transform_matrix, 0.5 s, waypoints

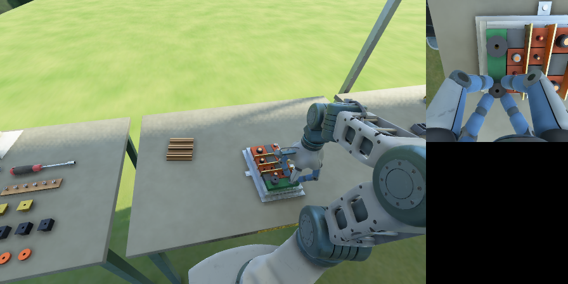R 345 -212 83, -1 1 -100, 69 -72 -1, 24, tips 0 -22 157, 23 0 157, 0 21 157, -21 0 156. Base. Camera 20 147 651, 69 -14 -72, -20 -98 0
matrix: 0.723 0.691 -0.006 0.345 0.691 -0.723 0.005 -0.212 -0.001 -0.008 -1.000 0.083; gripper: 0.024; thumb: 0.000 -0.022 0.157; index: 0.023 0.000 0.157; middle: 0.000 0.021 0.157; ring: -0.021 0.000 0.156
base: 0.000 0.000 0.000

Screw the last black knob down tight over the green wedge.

matrix: 0.548 0.837 0.001 0.351 0.837 -0.548 0.003 -0.234 0.003 -0.001 -1.000 0.183; gripper: 0.091; thumb: 0.000 -0.059 0.157; index: 0.059 0.000 0.157; middle: 0.000 0.059 0.157; ring: -0.059 0.000 0.157
